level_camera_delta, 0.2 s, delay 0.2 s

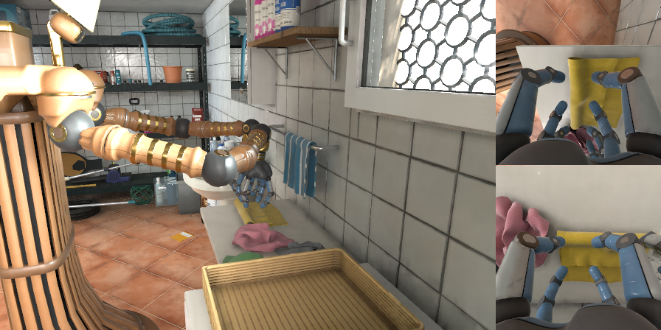R 12 513 1385, -13 99 -3, 51 9 85, 75, tips 0 -47 179, 47 0 179, 0 47 179, -47 0 178. L -25 514 1539, -14 99 -3, 51 10 85, 76, tips 0 47 179, 47 0 179, 0 -48 179, -47 0 179. Base. Camera 611, 0 25 97, 100 1 0

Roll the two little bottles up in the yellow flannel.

R496495498501500494501t500500500i501500500m500500500r500500500 L496495499502500495501t500500500i500500500m500500500r500500500
